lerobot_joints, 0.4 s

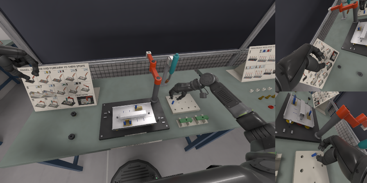R joints 26 55 -21 90 91 -70 -51, 458 -332 88, 5 8 -100, 50 86 9, 22, tips 15 29 124, 23 65 125, 6 66 126, -10 40 66, -21 39 60. L joints 70 64 -31 97 90 -94 -7, 452 359 371, 0 0 -100, -82 57 0, 12, tips 15 -33 125, 24 -60 126, 6 -61 125, -10 -40 66, -22 -39 60. Torso joints 374. Base. Head -9 47. Camera 71 -12 616, 67 -11 -73, -15 -99 0
{"right_j1.pos": 25.7, "right_j2.pos": 55.3, "right_j3.pos": -20.6, "right_j4.pos": 90.1, "right_j5.pos": 90.6, "right_j6.pos": -70.2, "right_j7.pos": -51.4, "right_grip.pos": 23, "right_thumb_x.pos": 15.0, "right_thumb_y.pos": 28.5, "right_thumb_z.pos": 124.4, "right_index_x.pos": 23.4, "right_index_y.pos": 65.2, "right_index_z.pos": 125.3, "right_middle_x.pos": 5.9, "right_middle_y.pos": 65.8, "right_middle_z.pos": 125.6, "right_ring_x.pos": -9.7, "right_ring_y.pos": 40.2, "right_ring_z.pos": 66.0, "right_little_x.pos": -21.2, "right_little_y.pos": 39.3, "right_little_z.pos": 59.7, "left_j1.pos": 70.0, "left_j2.pos": 64.2, "left_j3.pos": -31.1, "left_j4.pos": 97.0, "left_j5.pos": 89.8, "left_j6.pos": -94.3, "left_j7.pos": -6.8, "left_grip.pos": 13, "left_thumb_x.pos": 14.8, "left_thumb_y.pos": -33.0, "left_thumb_z.pos": 124.8, "left_index_x.pos": 23.8, "left_index_y.pos": -60.4, "left_index_z.pos": 125.5, "left_middle_x.pos": 6.3, "left_middle_y.pos": -60.6, "left_middle_z.pos": 124.8, "left_ring_x.pos": -9.7, "left_ring_y.pos": -39.9, "left_ring_z.pos": 66.0, "left_little_x.pos": -21.5, "left_little_y.pos": -38.8, "left_little_z.pos": 59.8, "t1.pos": 374.3, "forward.pos": 0.0, "left.pos": 0.0, "turn_left.pos": 0.0, "pan.pos": -8.9, "tilt.pos": 46.9}

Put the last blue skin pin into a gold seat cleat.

{"right_j1.pos": 23.7, "right_j2.pos": 53.6, "right_j3.pos": -21.2, "right_j4.pos": 87.9, "right_j5.pos": 89.7, "right_j6.pos": -67.9, "right_j7.pos": -54.3, "right_grip.pos": 23, "right_thumb_x.pos": 14.9, "right_thumb_y.pos": 28.2, "right_thumb_z.pos": 124.6, "right_index_x.pos": 23.3, "right_index_y.pos": 64.9, "right_index_z.pos": 125.9, "right_middle_x.pos": 5.9, "right_middle_y.pos": 65.7, "right_middle_z.pos": 125.6, "right_ring_x.pos": -9.8, "right_ring_y.pos": 40.2, "right_ring_z.pos": 65.4, "right_little_x.pos": -21.0, "right_little_y.pos": 39.3, "right_little_z.pos": 59.9, "left_j1.pos": 70.0, "left_j2.pos": 64.3, "left_j3.pos": -31.1, "left_j4.pos": 97.0, "left_j5.pos": 89.8, "left_j6.pos": -94.3, "left_j7.pos": -6.8, "left_grip.pos": 13, "left_thumb_x.pos": 14.8, "left_thumb_y.pos": -33.3, "left_thumb_z.pos": 124.8, "left_index_x.pos": 23.8, "left_index_y.pos": -60.4, "left_index_z.pos": 125.5, "left_middle_x.pos": 6.3, "left_middle_y.pos": -60.6, "left_middle_z.pos": 124.8, "left_ring_x.pos": -9.7, "left_ring_y.pos": -39.9, "left_ring_z.pos": 66.0, "left_little_x.pos": -21.2, "left_little_y.pos": -38.9, "left_little_z.pos": 59.0, "t1.pos": 374.3, "forward.pos": -0.1, "left.pos": 0.0, "turn_left.pos": 0.0, "pan.pos": -8.9, "tilt.pos": 46.9}
